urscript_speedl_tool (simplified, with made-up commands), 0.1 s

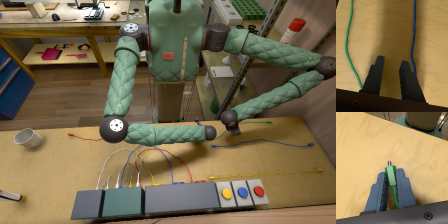R 163 929 481, -37 82 45, 77 0 63, 15. L 465 871 458, 57 82 4, 7 0 -100, 25. Base. Camera 1909, 1 82 57, 100 -2 0

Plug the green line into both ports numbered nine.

right: speedl(in_tool([0.084, -0.160, -0.063, 0.29, 0.00, -0.41]), a=5)
right: rq_move(255)
left: speedl(in_tool([0.000, 0.000, 0.000, 0.00, 0.00, 0.00]), a=5)
left: rq_move(198)
set_base([0.000, 0.000, 0.00])
